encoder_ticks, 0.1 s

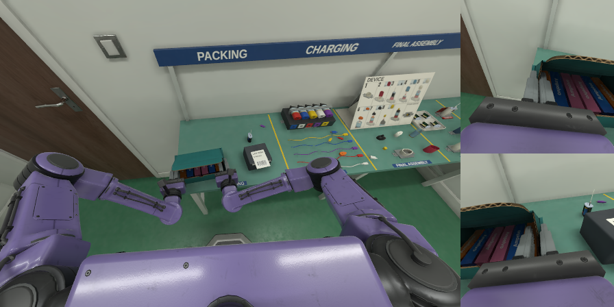R joints 60 19 63 100 -60 102 83, 492 9 95, 97 15 -20, 16 -99 3, 17. L joints 84 38 30 119 -63 119 100, 464 233 98, 97 12 -21, 12 -99 -3, 6. Torso joints 839. Base. Camera 120 -4 741, 54 -4 -84, -6 -100 0
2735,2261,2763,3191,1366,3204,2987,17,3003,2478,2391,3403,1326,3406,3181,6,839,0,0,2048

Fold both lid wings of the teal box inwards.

2731,2271,2749,3231,1330,3254,2962,17,3000,2476,2390,3403,1321,3412,3178,0,838,0,0,2048
